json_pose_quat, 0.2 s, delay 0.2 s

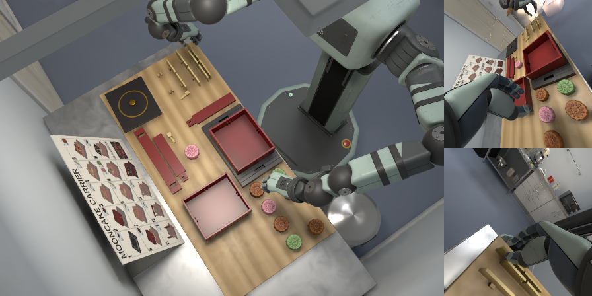R 334 -411 69, 1 1 -100, -99 13 0, 21, tips 12 23 105, 18 56 106, 3 56 105, -10 56 102. L 516 188 177, 1 0 -100, -30 95 0, 24, tips 13 -21 104, 18 -58 105, 3 -58 105, -11 -58 102. Base. Camera 806 310 1351, -21 -26 -94, -72 69 -3
{"right": {"position": [0.334, -0.411, 0.069], "rotation": [0.004, -0.660, 0.751, 0.001], "gripper": 0.021, "thumb": [0.012, 0.023, 0.105], "index": [0.018, 0.056, 0.106], "middle": [0.003, 0.056, 0.105], "ring": [-0.010, 0.056, 0.102]}, "left": {"position": [0.516, 0.188, 0.177], "rotation": [0.004, -0.150, 0.989, 0.001], "gripper": 0.024, "thumb": [0.013, -0.021, 0.104], "index": [0.018, -0.058, 0.105], "middle": [0.003, -0.058, 0.105], "ring": [-0.011, -0.058, 0.102]}, "base": [0.000, 0.000, 0.000]}

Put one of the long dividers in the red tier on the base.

{"right": {"position": [0.336, -0.411, 0.051], "rotation": [0.000, -0.663, 0.748, 0.000], "gripper": 0.020}, "left": {"ring": [-0.010, -0.059, 0.102]}}
